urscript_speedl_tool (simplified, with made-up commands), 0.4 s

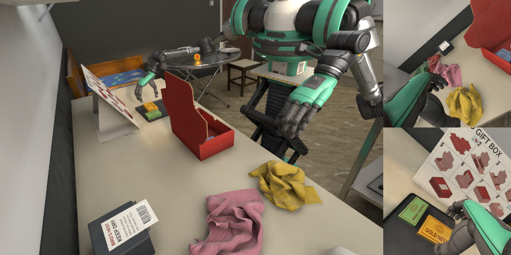R -270 422 992, 0 100 1, -86 0 -51, 72, tips 15 3 125, 21 90 125, 4 90 125, -13 91 122, -27 88 109. L 257 305 456, -1 100 0, 87 0 50, 78, tips 15 0 124, 21 -93 125, 4 -93 125, -13 -94 121, -27 -95 107. Base. Camera 1298, -4 54 84, 100 8 0

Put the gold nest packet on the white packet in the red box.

right: speedl(in_tool([0.009, 0.003, 0.111, 0.00, 0.00, -0.02]), a=5)
right: rq_move(64)
right: set_thumb([0.000, 0.000, 0.000])
right: set_index([0.000, 0.000, 0.000])
right: set_middle([0.000, 0.000, 0.000])
right: set_ring([0.000, 0.000, 0.000])
right: set_little([0.000, 0.000, 0.000])
left: speedl(in_tool([0.000, 0.000, 0.000, 0.00, 0.00, 0.00]), a=5)
left: rq_move(49)
left: set_thumb([0.000, 0.000, 0.000])
left: set_index([0.000, 0.000, 0.000])
left: set_middle([0.000, 0.000, 0.000])
left: set_ring([0.000, 0.000, 0.000])
left: set_little([0.000, 0.000, 0.000])
set_base([0.000, 0.000, 0.000])
